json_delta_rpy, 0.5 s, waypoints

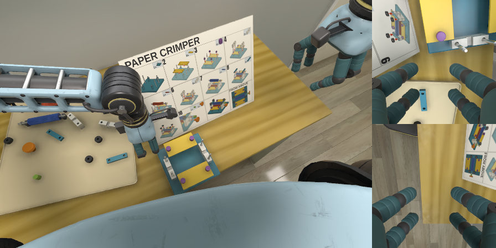R 323 -343 305, 0 0 -100, 97 24 0, 40, tips 19 -28 131, 19 28 131, -19 28 131, -19 -28 132. L 319 49 122, -5 -1 -100, -100 -7 5, 36, tips 18 26 132, 19 -27 131, -19 -27 131, -19 26 131. Base. Head -13 63. Camera 115 -15 603, 44 -10 -89, -22 -98 0

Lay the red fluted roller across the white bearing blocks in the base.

{"right": {"position": {"x": -0.1, "y": 0.5, "z": 0.1}, "rotation": {"roll": -0.1, "pitch": 0.0, "yaw": 0.0}, "grip": 0.35, "index": {"index_x": 0.0, "index_y": 0.1, "index_z": -0.1}, "middle": {"middle_x": 0.0, "middle_y": 0.1, "middle_z": -0.1}, "ring": {"ring_x": 0.0, "ring_y": -0.1, "ring_z": -0.1}}, "left": {"position": {"x": 33.0, "y": 127.0, "z": -16.9}, "rotation": {"roll": 0.7, "pitch": 1.9, "yaw": 47.5}, "thumb": {"thumb_x": 0.0, "thumb_y": -0.4, "thumb_z": 0.0}, "index": {"index_x": 0.0, "index_y": -0.1, "index_z": -0.1}, "middle": {"middle_x": 0.0, "middle_y": -0.1, "middle_z": -0.1}, "ring": {"ring_x": 0.0, "ring_y": 0.1, "ring_z": -0.1}}, "base": {"forward": 0.1, "left": -0.1, "turn_left": 0.0}}
